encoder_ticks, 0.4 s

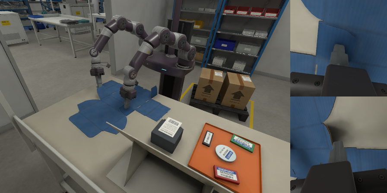R joints 8 43 17 76 34 41 -31, 575 -183 65, 19 34 -92, -1 -94 -35, 0. L joints -12 54 6 76 -2 35 14, 577 81 23, 15 -1 -99, 1 -100 2, 0. Torso joints 674. Base. Camera 1081 607 592, -66 -50 -56, -63 78 4
2142,2541,2238,2910,2431,2511,1697,0,1910,2663,2120,2918,2029,2442,2208,0,674,0,0,2048

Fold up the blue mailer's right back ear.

2090,2529,2245,2922,2460,2494,1723,0,1911,2669,2123,2916,2033,2437,2206,0,674,0,0,2048
